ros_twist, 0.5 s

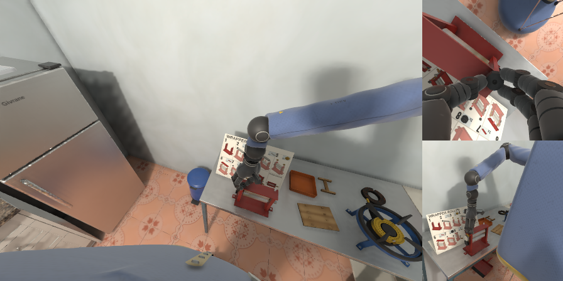R 532 14 211, -1 0 -100, -61 80 1, 17, tips 0 -20 175, 15 20 177, -15 19 177. Camera 133 28 880, 66 28 -70, 38 -92 0

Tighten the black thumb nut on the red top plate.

twist: {linear: {x: -0.006, y: 0.000, z: 0.000}, angular: {x: -0.01, y: -0.01, z: -1.85}}
gripper: {position: 0.002}
thumb: {thumb_x: 0.000, thumb_y: 0.000, thumb_z: 0.000}
index: {index_x: 0.000, index_y: 0.000, index_z: 0.000}
middle: {middle_x: 0.000, middle_y: 0.000, middle_z: 0.000}
